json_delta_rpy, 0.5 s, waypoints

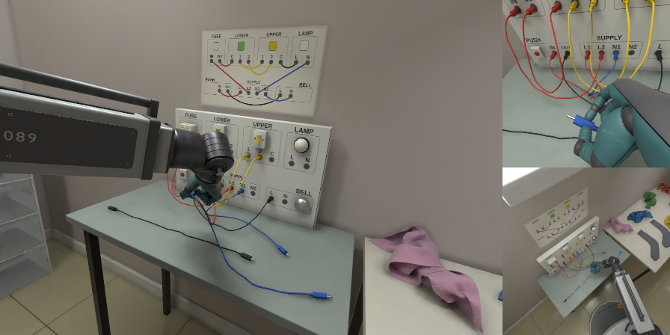R 554 73 911, -35 59 -73, 94 23 -27, 0, tips 17 36 104, 19 59 104, 7 33 70, -8 29 65, -17 31 57. Base. Camera 239 -446 1191, 70 65 -29, 70 -71 8

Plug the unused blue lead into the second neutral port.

{"arm": {"position": {"x": 35.1, "y": -43.3, "z": 7.4}, "rotation": {"roll": 1.1, "pitch": 9.0, "yaw": -18.9}, "thumb": {"thumb_x": 1.1, "thumb_y": 3.0, "thumb_z": -0.9}, "index": {"index_x": 0.0, "index_y": -4.0, "index_z": -2.0}, "middle": {"middle_x": 0.0, "middle_y": 0.0, "middle_z": 2.0}, "ring": {"ring_x": -1.0, "ring_y": 0.0, "ring_z": 0.0}, "little": {"little_x": 0.9, "little_y": 0.0, "little_z": 1.1}}, "base": {"forward": 0.1, "left": 0.3, "turn_left": 0.0}}
